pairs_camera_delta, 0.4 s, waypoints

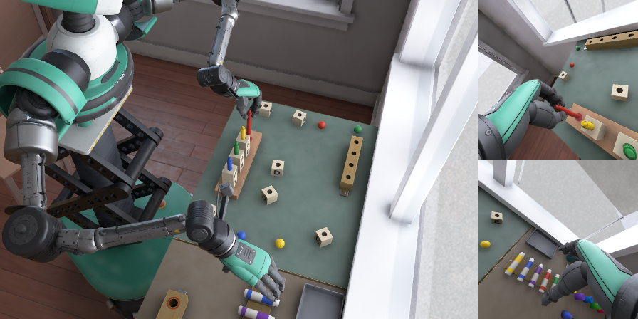R 28 252 1038, -1 63 77, 95 24 -18, 96, tips 15 -12 123, 21 106 124, 4 106 125, -13 107 122, -28 104 102. L 28 -135 1428, 2 62 79, -81 47 -35, 5, tips 15 -35 124, 24 -57 126, 6 -54 126, -10 -41 61, -21 -40 55. Base. Camera 1157, 1 -63 -78

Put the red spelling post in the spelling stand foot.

R: position x=+0 y=+0 z=+0 thumb thumb_x=+0 thumb_y=+0 thumb_z=+0 | L: position x=+0 y=+3 z=+7 grip=-5 thumb thumb_x=+1 thumb_y=-6 thumb_z=-1 index index_x=-1 index_y=+4 index_z=-1 middle middle_x=+0 middle_y=+2 middle_z=-1 ring ring_x=+0 ring_y=+0 ring_z=+0 little little_x=+0 little_y=+0 little_z=+0 | base forward=+0 left=+0 turn_left=+0.0
